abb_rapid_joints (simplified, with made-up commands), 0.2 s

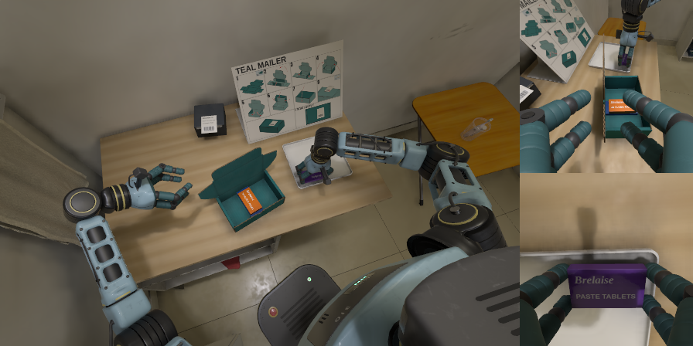R joints 33 57 -50 107 60 -87 -27, 429 -276 842, 1 0 -100, 39 92 0, 69, tips 18 -42 131, 19 43 131, -19 43 131, -19 -42 131. L joints 58 26 -29 62 101 -96 18, 568 119 1077, -11 -86 -50, -99 13 0, 30, tips 19 23 131, 19 -23 131, -19 -24 132, -19 23 131. Torso joints 735. Base. Camera 225 118 1701, 34 -26 -90, -62 -79 -1
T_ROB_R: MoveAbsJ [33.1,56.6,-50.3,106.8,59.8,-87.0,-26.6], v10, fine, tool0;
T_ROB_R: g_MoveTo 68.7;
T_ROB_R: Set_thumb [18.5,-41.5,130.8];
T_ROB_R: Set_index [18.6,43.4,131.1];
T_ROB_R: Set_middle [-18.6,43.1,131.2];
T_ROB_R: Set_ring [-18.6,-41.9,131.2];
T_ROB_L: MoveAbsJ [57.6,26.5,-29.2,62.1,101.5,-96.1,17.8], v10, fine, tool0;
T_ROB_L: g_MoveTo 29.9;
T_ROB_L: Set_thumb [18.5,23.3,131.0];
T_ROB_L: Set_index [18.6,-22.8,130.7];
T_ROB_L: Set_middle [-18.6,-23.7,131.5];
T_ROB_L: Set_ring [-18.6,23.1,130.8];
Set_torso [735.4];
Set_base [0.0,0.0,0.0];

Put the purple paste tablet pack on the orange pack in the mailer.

T_ROB_R: MoveAbsJ [39.1,51.7,-50.1,109.8,61.2,-95.8,-23.8], v200, fine, tool0;
T_ROB_R: g_MoveTo 54.1;
T_ROB_R: Set_thumb [18.5,-33.5,130.8];
T_ROB_R: Set_index [18.6,31.4,131.1];
T_ROB_R: Set_middle [-18.6,29.8,130.9];
T_ROB_R: Set_ring [-18.6,-31.8,131.1];
T_ROB_L: MoveAbsJ [57.6,26.5,-29.2,61.9,101.5,-96.1,17.7], v10, fine, tool0;
T_ROB_L: g_MoveTo 30.0;
T_ROB_L: Set_thumb [18.5,22.6,131.2];
T_ROB_L: Set_index [18.6,-23.1,131.1];
T_ROB_L: Set_middle [-18.6,-23.6,131.6];
T_ROB_L: Set_ring [-18.6,23.2,130.8];
